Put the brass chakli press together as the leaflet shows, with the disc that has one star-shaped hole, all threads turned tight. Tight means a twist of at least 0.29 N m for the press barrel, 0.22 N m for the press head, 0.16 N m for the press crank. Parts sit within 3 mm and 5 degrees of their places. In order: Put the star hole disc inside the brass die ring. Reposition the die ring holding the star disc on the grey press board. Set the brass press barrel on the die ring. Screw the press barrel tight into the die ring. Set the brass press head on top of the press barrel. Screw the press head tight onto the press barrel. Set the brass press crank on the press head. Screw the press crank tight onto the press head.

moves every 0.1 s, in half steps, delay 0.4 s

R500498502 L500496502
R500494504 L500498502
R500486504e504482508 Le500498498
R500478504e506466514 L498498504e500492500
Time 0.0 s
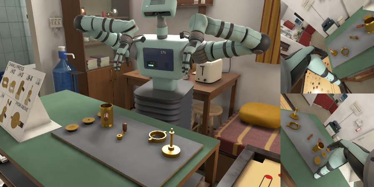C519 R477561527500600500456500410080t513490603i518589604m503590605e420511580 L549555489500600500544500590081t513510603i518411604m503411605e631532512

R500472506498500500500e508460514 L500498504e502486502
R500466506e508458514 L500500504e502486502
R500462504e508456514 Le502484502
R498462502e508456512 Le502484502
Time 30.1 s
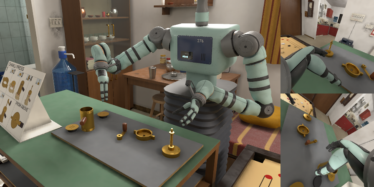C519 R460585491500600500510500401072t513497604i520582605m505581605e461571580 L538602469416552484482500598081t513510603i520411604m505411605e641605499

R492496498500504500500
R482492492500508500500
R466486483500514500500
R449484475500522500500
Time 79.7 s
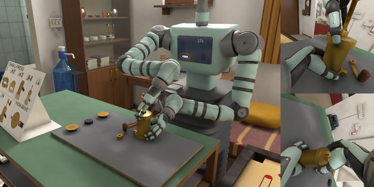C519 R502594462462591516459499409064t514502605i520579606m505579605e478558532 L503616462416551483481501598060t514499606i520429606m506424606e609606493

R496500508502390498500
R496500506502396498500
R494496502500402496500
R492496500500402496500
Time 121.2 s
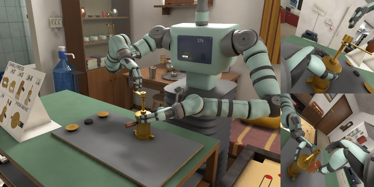C519 R497566470509597477539476411057t512505605i520575605m506574605e462565560 L503596462417531546549500587059t513497605i521425605m506425605e624583454

R559496451
R543496441t501500500
R525498431
R504498428e537494451
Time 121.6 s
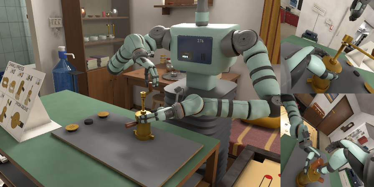C519 R513566469509597478539476411058t512504604i520575605m506574605e467566551 L503596462417531546549500587059t513497605i521425605m506425605e624583454

R482496430t500502500
R465496439
R451498451
R451496467t500502500
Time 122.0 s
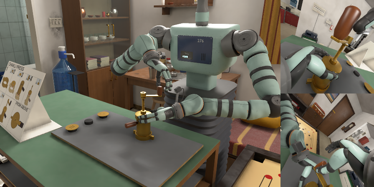C519 R521566455510597479539477411059t513503604i520575605m506574605e475563538 L503596462417531546549500587059t513497605i521425605m506425605e624583454

R462496483
R478498492
hold
R498496502t499500500
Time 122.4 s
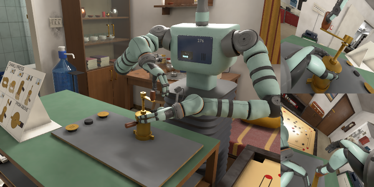C519 R513566442510597479539477411058t513504604i520575605m506574605e477560534 L503596462417531546549500587059t513497605i521425605m506425605e624583454

hold
Rt498500500
R494496502
R484496500
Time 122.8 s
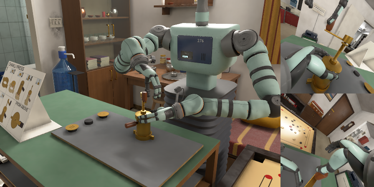C519 R509566440510597478539476411057t514504604i520575605m506574605e477559533 L503596462417531546549500587059t513497605i521425605m506425605e624583454

R468496501
R450496503
R438498515t498500500
R435498531
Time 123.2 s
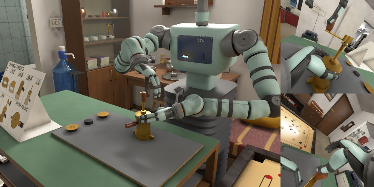C519 R508566439510597478539476411058t513504604i520575605m506574605e476559534 L503596462417531546549500587059t513497605i521425605m506425605e624583454

R443496547
R457496561
R474498571e473522555
R492498576
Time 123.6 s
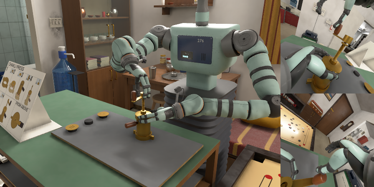C519 R495566442510597478539476411058t513504604i520575605m506574605e472558538 L503596461417531546549500587059t513497605i521425605m506425605e624583454

R510498576t501499500
R528498571
R545498561
R559498551
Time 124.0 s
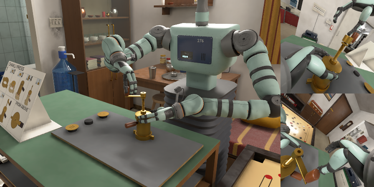C519 R488566454509597477539475411057t511505604i520575605m506574605e465562551 L503596462417531546549500587059t513497605i521425605m506425605e624583454

R569496535t502500500
R576498514e514510482
R576498494e521508462
R572496478t502500500e525502449
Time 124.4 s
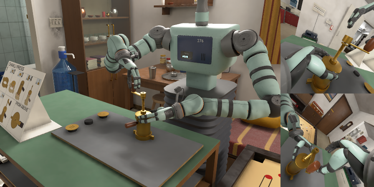C519 R495566469509597477539476411058t511504604i520575605m506574605e462565560 L503596462417531546549500587059t513497605i521425605m506425605e624583454

R563496463t501500500
R551498449
R537498439
R519496432
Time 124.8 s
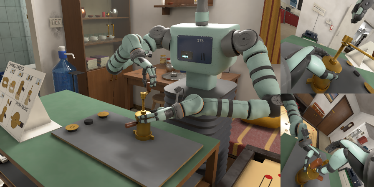C519 R513566469509597478539476411058t512504604i520575605m506574605e466566553 L503596462417531546549500587059t513497605i521425605m506425605e624583454

R498496428
R478496430
R461496441
R447496451t500501500e514490482
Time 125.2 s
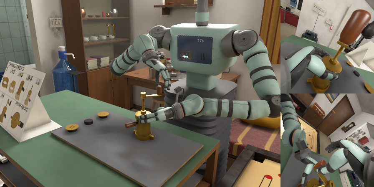C519 R521566458510597479539477411059t513503604i520575605m506574605e473564540 L503596462417531546549500587059t513497605i521425605m506425605e624583454

R435496465t500502500
R428498484
R424498502t499501500
R426496520
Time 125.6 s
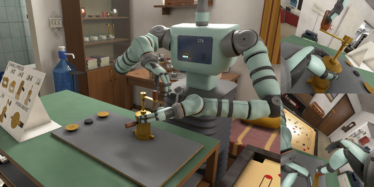C519 R515566443510597479539477411059t514503604i520575605m506574605e477560533 L503596462417531546549500587059t513497605i521425605m506425605e624583454

R435496537t498501500
R445498553
R461496565t498500500
R478498573
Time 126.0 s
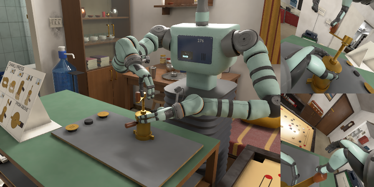C519 R498566441510597478539476411057t514504604i520575605m506574605e473558536 L503596461417531546549500587059t513497605i521425605m506425605e624583454

R496498576t499498500
R514496574
R534496569e487516544
R549498559t501499500
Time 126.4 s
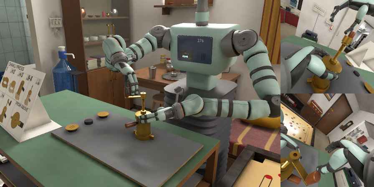C519 R489566452509597477539476411056t512506604i520575605m506574605e466561549 L503596462417531546549500587059t513497605i521425605m506425605e624583454

R563498545
R571498528t502499500
R576498510
R576498492
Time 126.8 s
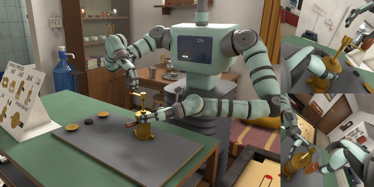C519 R493566467509597477539475411057t511504604i520575605m506574605e462565559 L503596462417531546549500587059t513497605i521425605m506425605e624583454

R569496474e529504447
R561496459e535504439
R549496445e535498439
R533498435t501501500e535494443
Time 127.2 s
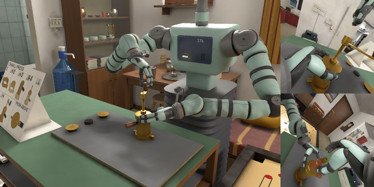C519 R508566471509597478539476411058t512504604i520575605m506574605e464565555 L503596462417531546549500587059t513497605i521425605m506425605e624583454

R513498432e533490451
R492496430e529486457
R475496435
R459496441t500502500
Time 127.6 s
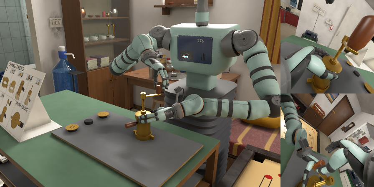C519 R520566460510597479539477411059t513503604i520575605m506574605e472564542 L503596462417531546549500587059t513497605i521425605m506425605e624583454

R443496453
R431496469
R426496490
R426498508t499501500
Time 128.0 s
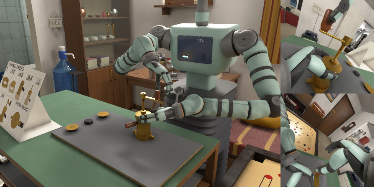C519 R518566445510597479539477411059t514503604i520575605m506574605e477560534 L503596462417531546549500587059t513497605i521425605m506425605e624583454

R430498524
R441496539t498501500
R457496541t498501500
R475498533t498500500
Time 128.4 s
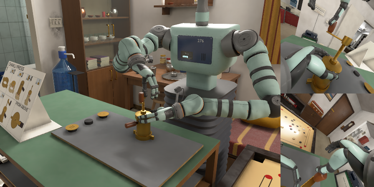C519 R503566439510597478539476411058t514504604i520575605m506574605e474558535 L503596461417531546549500587059t513497605i521425605m506425605e624583454

R486498522
Rt499498500
hold
hold
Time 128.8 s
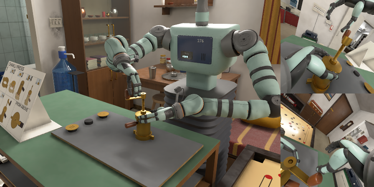C519 R491566446509597478539476411056t513506604i520575605m506574605e469559543 L503596462417531546549500587059t513497605i521425605m506425605e624583454

R500496506
R498496510t500498500
R498498516
R498498522
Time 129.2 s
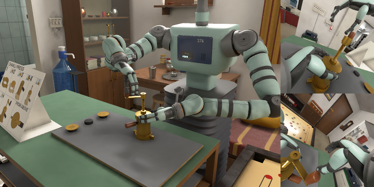C519 R490566448510597478539476411057t512505604i520575605m506574605e468559544 L503596462417531546549500587059t513497605i521425605m506425605e624583454

R499498526
R501496526e496512516
R503496526t501499500 Lt505462493i497523498
R503498526t501498500
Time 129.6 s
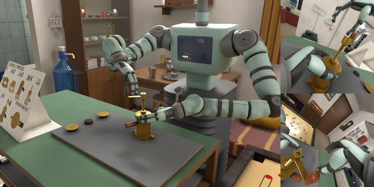C519 R490566451509597478539476411058t512504605i520575605m506574605e467560546 L503596462417531546549500587059t513497605i521425605m506425605e624583454

R505498526
R509498526t502497500
R506498520t503496500
R504498512t504495500
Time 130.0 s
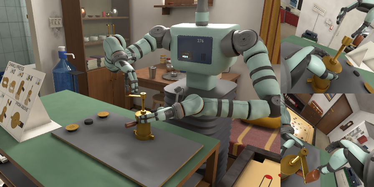C519 R490566456509597478539476411056t511506605i520575605m506574605e465562550 L503596462417531546549501587059t513497605i521425605m506425605e624583454

R504498506t505495500
Rt505494500
Rt506494499
hold
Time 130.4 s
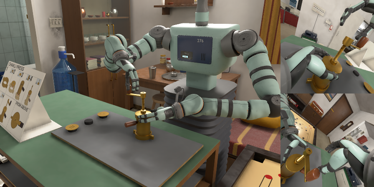C519 R491566460509597478539476411056t510506605i520575605m506574605e464562553 L503596462417531547549501587059t513498605i521426605m506426605e624583454

Rt506495499
R504498506t506494500
R504498508
R504498510
